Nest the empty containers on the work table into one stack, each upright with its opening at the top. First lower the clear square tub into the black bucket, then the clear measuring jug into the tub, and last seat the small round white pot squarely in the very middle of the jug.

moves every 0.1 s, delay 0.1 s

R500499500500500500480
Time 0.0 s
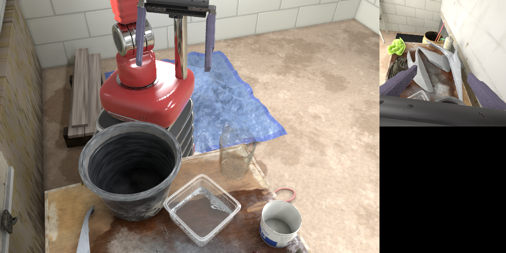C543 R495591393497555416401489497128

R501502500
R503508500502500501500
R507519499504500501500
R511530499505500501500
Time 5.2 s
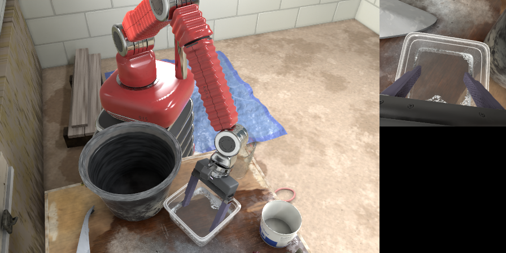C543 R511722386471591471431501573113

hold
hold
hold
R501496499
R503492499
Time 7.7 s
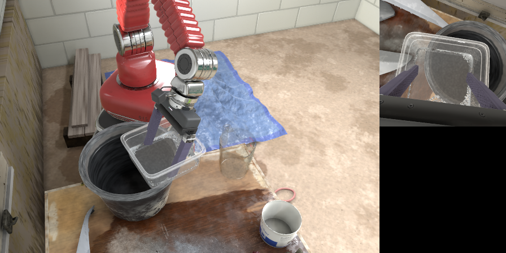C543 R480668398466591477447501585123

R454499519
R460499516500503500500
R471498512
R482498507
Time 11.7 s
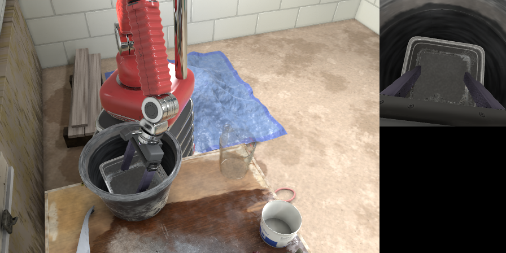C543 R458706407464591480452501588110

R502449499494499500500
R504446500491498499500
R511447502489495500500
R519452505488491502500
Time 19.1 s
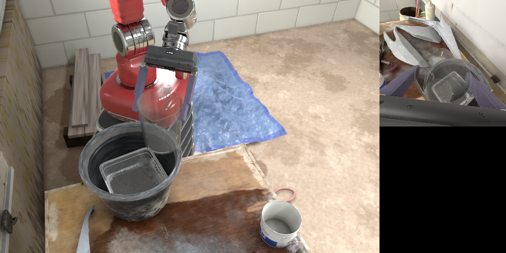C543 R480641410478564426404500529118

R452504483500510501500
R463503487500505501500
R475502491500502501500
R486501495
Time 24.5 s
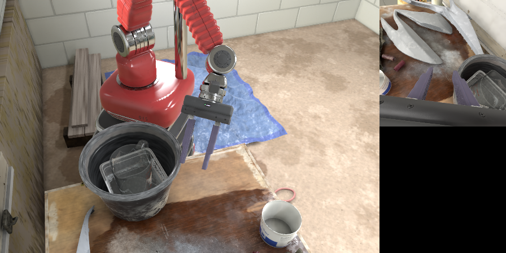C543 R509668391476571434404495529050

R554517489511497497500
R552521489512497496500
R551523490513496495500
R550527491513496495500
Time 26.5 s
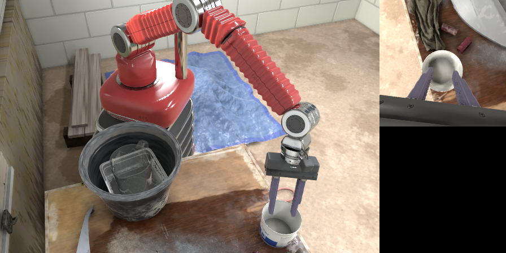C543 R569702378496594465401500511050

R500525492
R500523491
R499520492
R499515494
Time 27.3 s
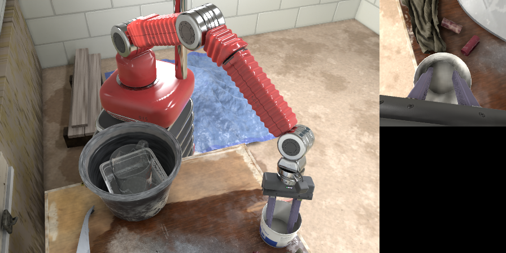C543 R568716373496594465401500511050

hold
hold
hold
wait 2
R500496500
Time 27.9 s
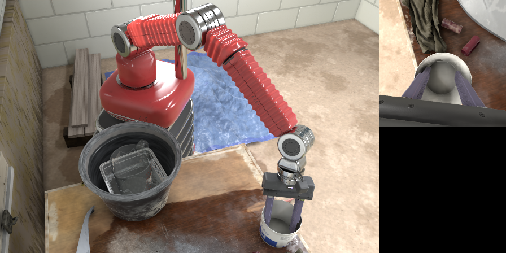C543 R568716373496594465401500511063

R499492500
R497484501
R492476503
R482471506
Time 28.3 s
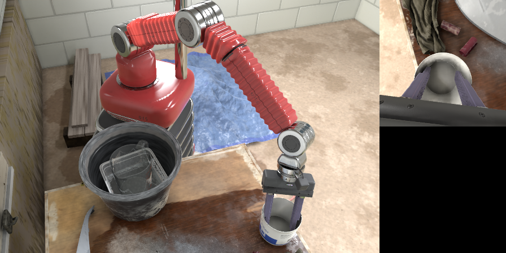C543 R567712373496594465401500511063

R471468508
R463466510500501500500
R459465512501502500500
R458465512501504500500
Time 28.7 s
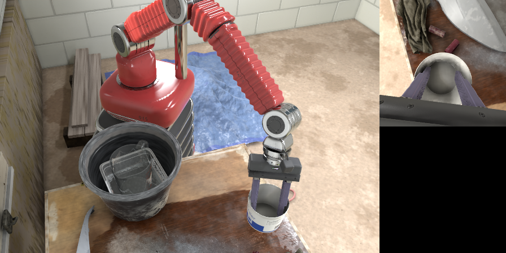C543 R555699377496593464401500512063

R458465512500506501500
R457465512500507501500
R457465512501507501500
R457465512501508501500
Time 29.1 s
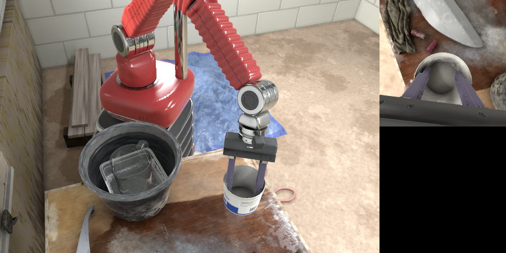C543 R537685382493593465402500520063

R458465512500508501500
R457465512500508500500
R455467513500508500500
R453471513500508501500
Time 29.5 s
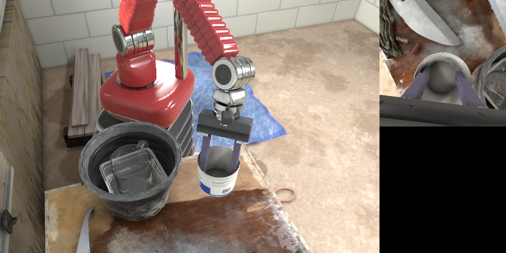C543 R518671387490593466405501531063

R452475514500508501500
R450480514501508501500
R448485514501508501500
R447491515500507501500
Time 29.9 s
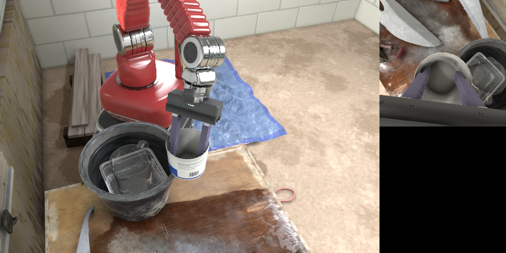C543 R498662392486593468409500541063

R447495515500507500500
R447500515500506500500
R447503515500505501500
R452504514500504501500
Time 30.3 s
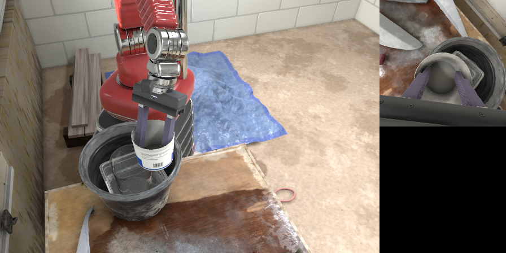C543 R475661399483593469413501549063

R460503512
R472502508
R482501505
R491500502
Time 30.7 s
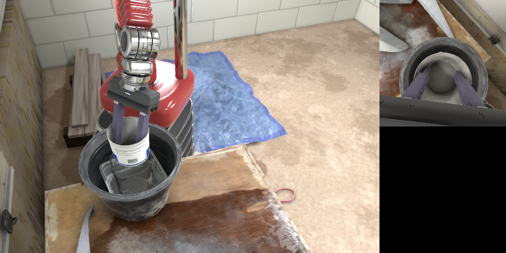C543 R460663403482593469414500552063

hold
hold
hold
R500503501
R500508502
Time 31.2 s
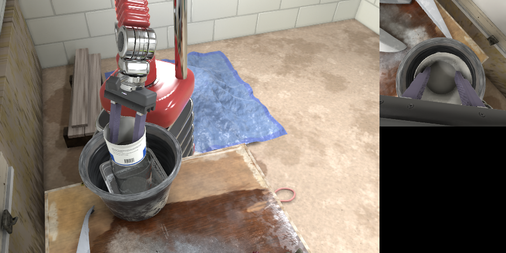C543 R459663403482593469414500552063

R500517502501501500500
R501524502
R501529501
R500531501
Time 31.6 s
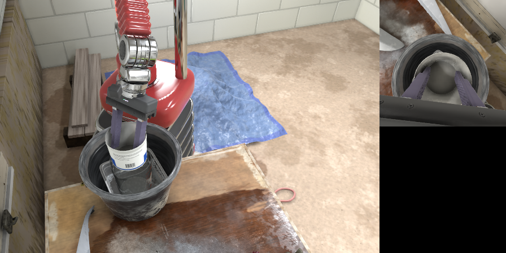C543 R459670404481594470415499552063

R500532500
R500530500
R500526501
R500523501
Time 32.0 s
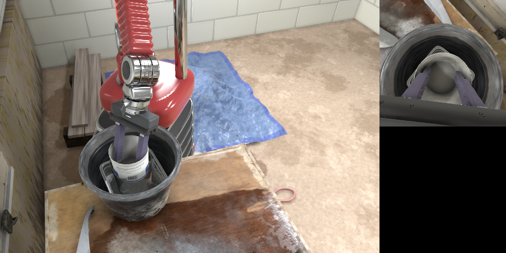C543 R459683404481594470415499552063

R500520501
R500517500
R500515500
R500513500
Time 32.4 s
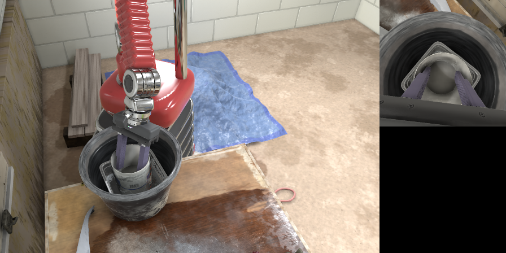C543 R459693404481594470415500552063

R500511500
R500508501
R500505501
R500503500
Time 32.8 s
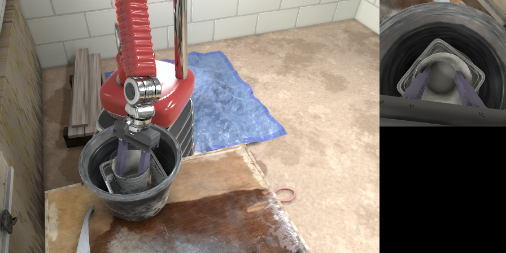C543 R459698404481594470415500552063

R500502500
hold
hold
hold
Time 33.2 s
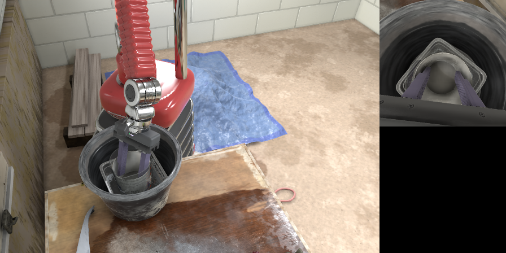C543 R459699404482594470415500552063

R500499501500500501490
R500499501500500501490
R500498500500500500490
hold
R500499500500500500490
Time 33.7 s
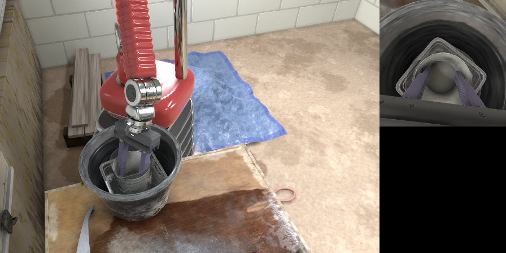C543 R459699404481594470415500552058

hold
hold
R500498500
hold
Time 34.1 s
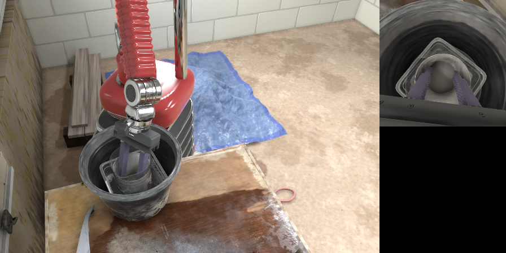C543 R459699404481594470415500552053

hold
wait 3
R500496500500500500503
R500492500
R500485500
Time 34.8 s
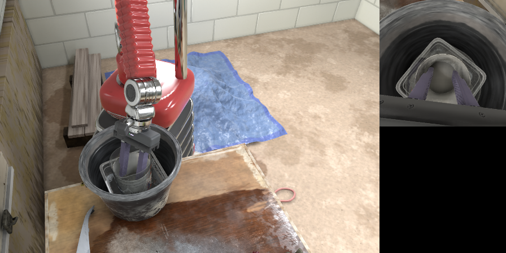C543 R459698404481594470415500552048

R500478500
R500469500500500500503
R500462500500500500540
R500455500500500500540
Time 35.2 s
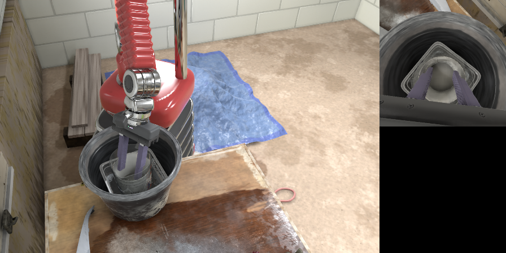C543 R459690404481593470415500552051

R501452500499500501540
R501453500494500504540
R501456501488500508540
R503459505485500510540
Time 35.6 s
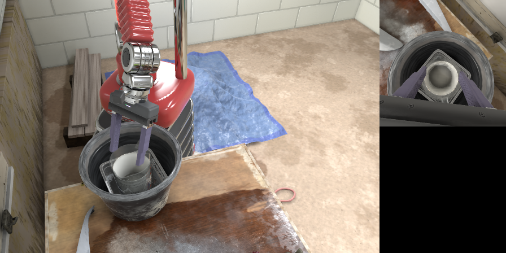C543 R459671404479592466415500552087

R505462509484500510532
R507467512486500508500
R508473513489500507500
R507481511494500504500
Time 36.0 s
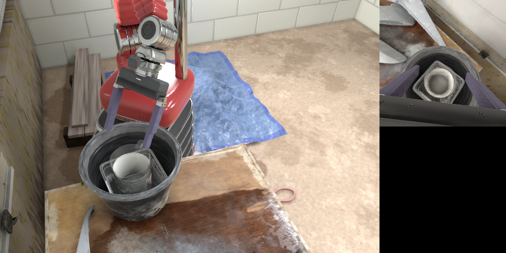C543 R461655407468579448415500552123

R506488509498500502500
R503493505
R501497502500500500500
hold
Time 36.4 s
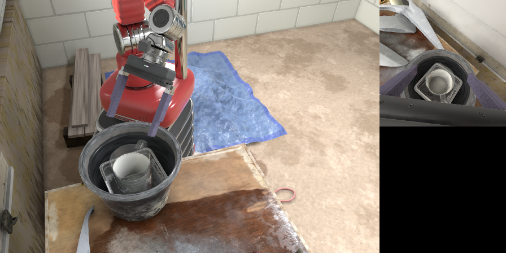C543 R463650411465574443415500552128

hold
hold
hold
hold
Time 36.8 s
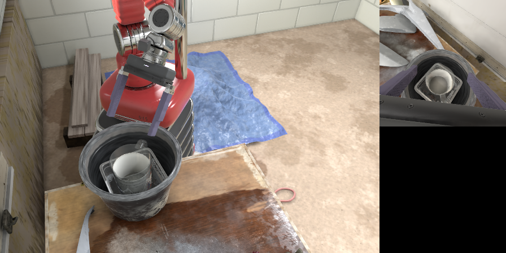C543 R463650411465574443415500552128

hold
hold
hold
hold
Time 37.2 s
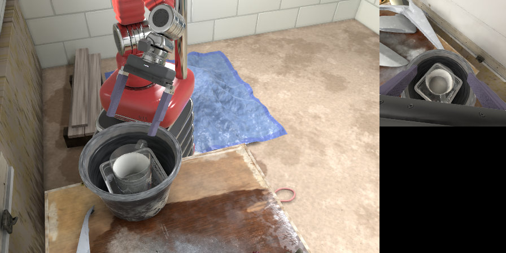C543 R463650411465574443415500552128

done
